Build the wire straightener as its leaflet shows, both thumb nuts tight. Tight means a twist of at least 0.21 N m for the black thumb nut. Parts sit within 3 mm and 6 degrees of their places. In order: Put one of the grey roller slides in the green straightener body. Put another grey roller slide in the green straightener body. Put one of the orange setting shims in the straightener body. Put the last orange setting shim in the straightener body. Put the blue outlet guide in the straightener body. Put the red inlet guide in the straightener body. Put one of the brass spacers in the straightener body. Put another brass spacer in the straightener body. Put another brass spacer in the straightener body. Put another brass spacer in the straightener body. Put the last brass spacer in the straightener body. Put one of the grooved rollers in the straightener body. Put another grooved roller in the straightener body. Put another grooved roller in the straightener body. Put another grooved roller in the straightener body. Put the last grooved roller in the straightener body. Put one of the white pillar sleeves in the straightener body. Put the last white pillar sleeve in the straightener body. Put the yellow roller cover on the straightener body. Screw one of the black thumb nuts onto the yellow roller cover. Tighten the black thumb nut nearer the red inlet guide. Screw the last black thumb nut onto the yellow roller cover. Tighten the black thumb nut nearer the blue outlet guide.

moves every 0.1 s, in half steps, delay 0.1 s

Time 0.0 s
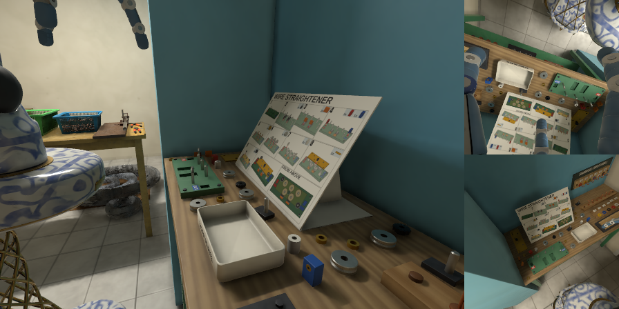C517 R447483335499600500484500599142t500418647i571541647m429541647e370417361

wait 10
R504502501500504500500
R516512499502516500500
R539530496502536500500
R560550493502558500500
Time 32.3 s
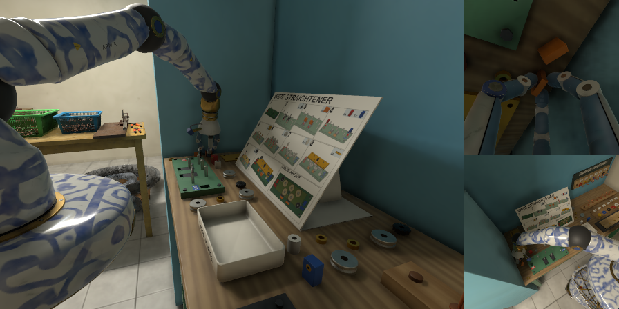C517 R475565469491596526477473593015t500485648i513508648m487508647e450469386

Rt500508495i490493493m510494494
Rt500512494i487492492m513492492
Ri491493494m509493494
Rt500512494i496493497m504493497
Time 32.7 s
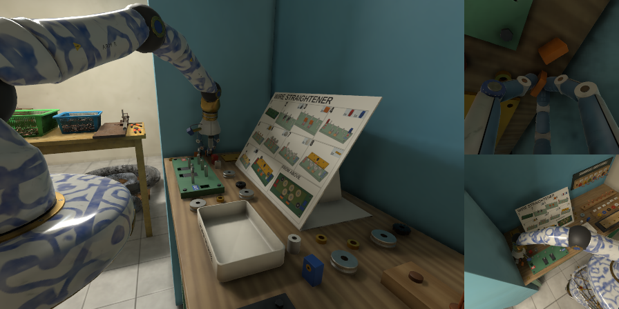C517 R475565469491596526477473593006t500486646i507507644m493507644e450470386

hold
Ri497492497m503492497
hold
R500496500500502500500
R503478494498510502500i497491497m502491497
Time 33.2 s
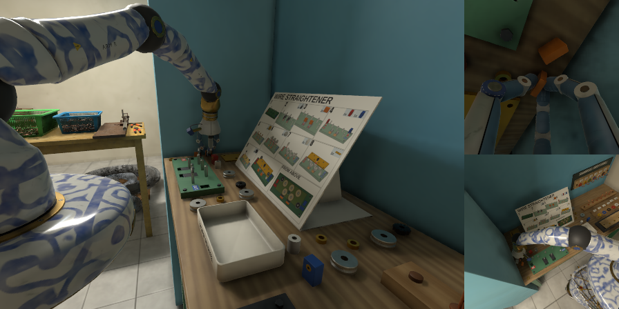C517 R475565469491596526477473593006t500486646i507506644m493507644e449469386

R504456488495520505500
R499438482491530507500
R492432476487540508500i499491497m502491497
R470448473484546510500t500511495i493494495m507494495
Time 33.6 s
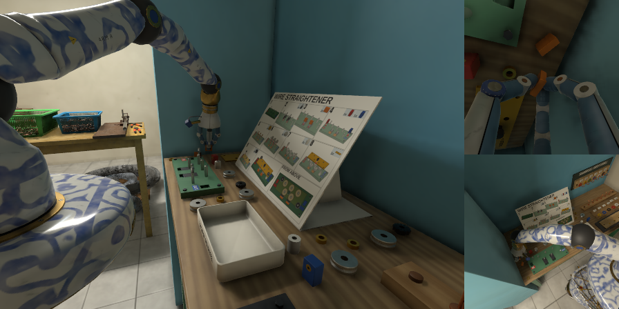C517 R475555466492597523496477597006t500486646i507506644m493506644e446462384

R448468472484550510500
R442486469487550508500
R445496461487550508500
R461500449485548506500e455468489
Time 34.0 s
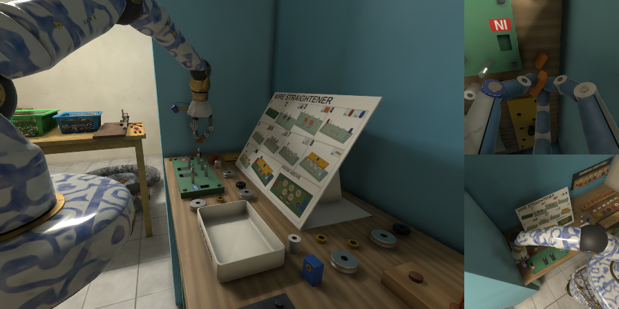C517 R464549459493598516534487593006t500486646i506506644m493506644e436453381

R475500439485548506500e459470488
R484500435485550506500e468470483
R490500434485550504500
R492500432486548502500
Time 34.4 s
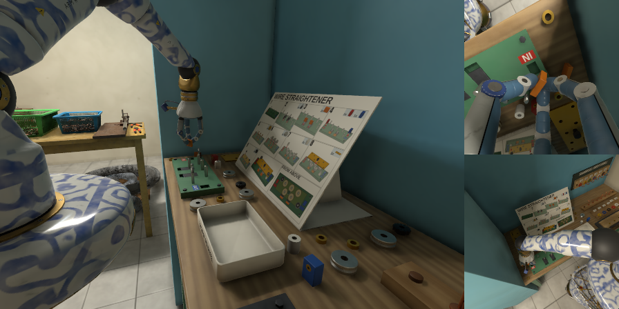C517 R459549446493599508567498575006t500486646i506506644m493506644e429446377

R489500429486548502500
R488500421486548500500
R490500420486546500500
R492500434490534500500
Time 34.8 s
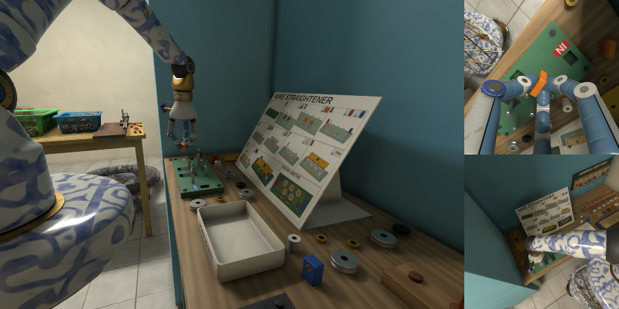C517 R457549429495600501589504545006t500486646i506506644m493506644e423439371

R495500453492522499500
R498500475494510499500
R499500492
hold
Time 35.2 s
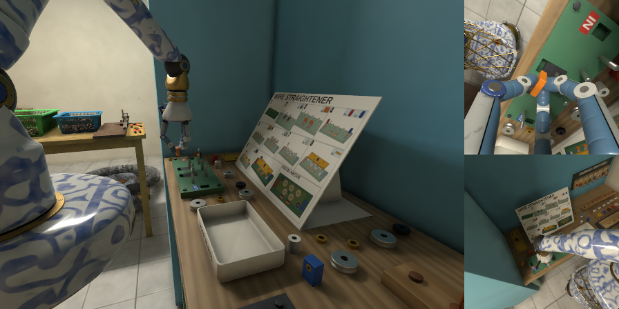C517 R456549420495600497595505531006t500486646i506506644m493506644e422437369

hold
R502514502493500503500
R504530503487500508500
R503538505484500510500
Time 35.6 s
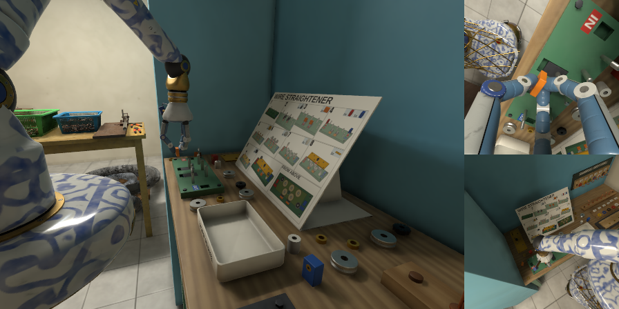C517 R456551420493600494595508531006t500486646i506506644m493506644e423440373

R502536502484500510500
R500532500486500510500
R502528500489500506500
R502520500493500503500
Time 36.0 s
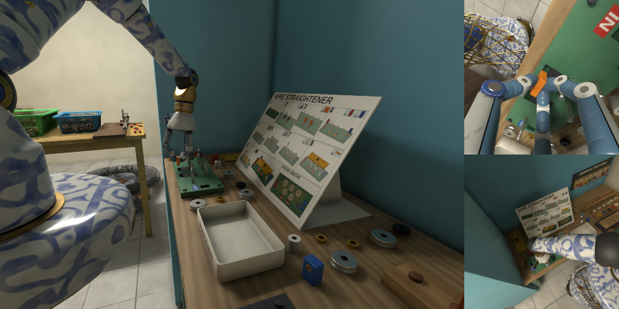C517 R456558420486597482594519530006t500486646i506506644m493506644e427449380

R500512502
R500508500
R500504500
R502502502
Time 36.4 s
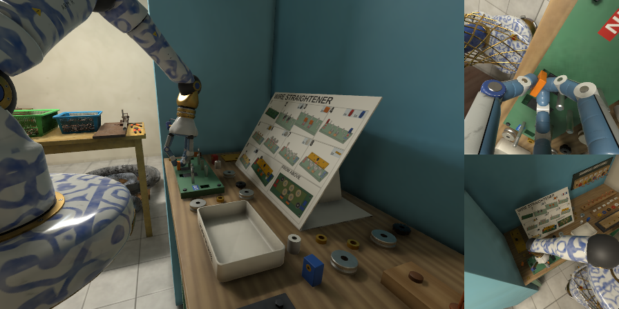C517 R457561420486597480594520529006t500486646i506506644m493506644e427450381

R503502507502500500500
R501502506504500499500
R499502504507500495500
R498502498513500492500
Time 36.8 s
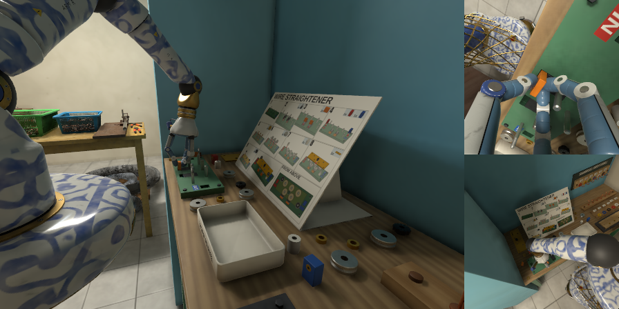C517 R457562422486597482594519530006t500486646i506506644m493506644e427450381

R497502495518500491500
R497504495517500493500
R497506495513500494500
R499506496
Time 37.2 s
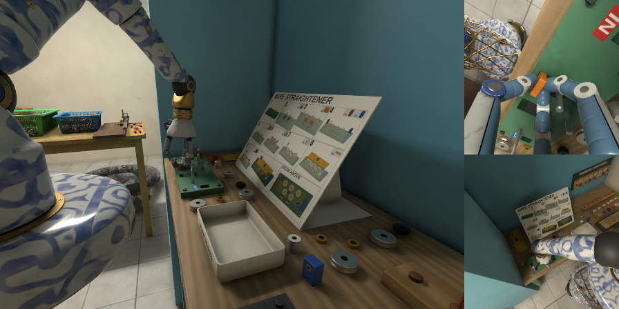C517 R457562421492599494594510531006t500486646i506506644m493506644e425444376

R498504498502500498500
R500502498
hold
hold
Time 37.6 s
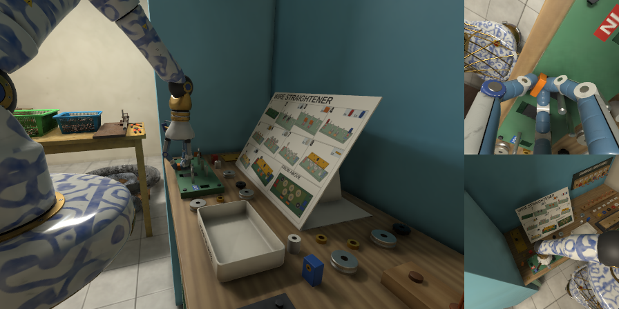C517 R456563420493600496595508532006t500486646i506507644m493507644e425444376

hold
Rt500507497i497496498m503496498
Rt500500499i505500501m495500501
Rt500495500i510503503m490503503
Rt500495500i510503503m490503503
